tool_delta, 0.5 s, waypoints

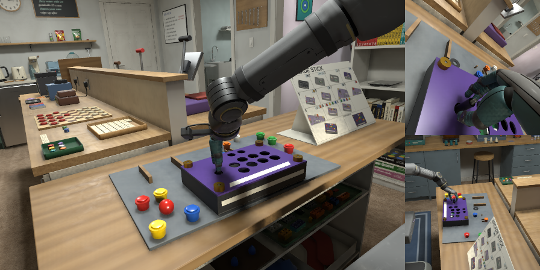R 21 266 577, -1 100 8, -1 -8 100, 24, tips 13 22 105, 20 58 105, 5 59 105. Base. Camera 358, -2 31 95, 100 6 0

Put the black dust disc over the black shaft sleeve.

R500502483500500500501t500499500i500501500m501500500 B500500500
